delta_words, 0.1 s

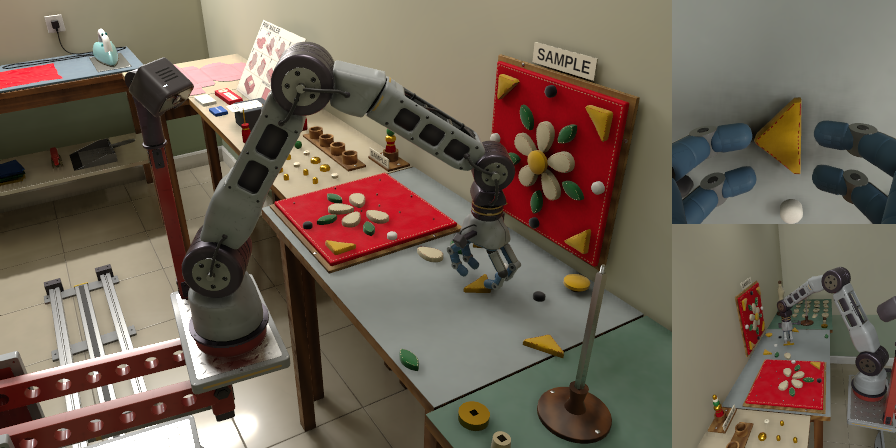R 261 733 1032, -1 100 -1, -67 0 74, 42, tips 18 -29 130, 18 29 131, -18 29 131, -18 -29 131. Base. Camera 756, -3 50 87, 100 5 0

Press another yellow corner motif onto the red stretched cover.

R right 0 tipaway 0 close 1t500500500i500500500m500501500
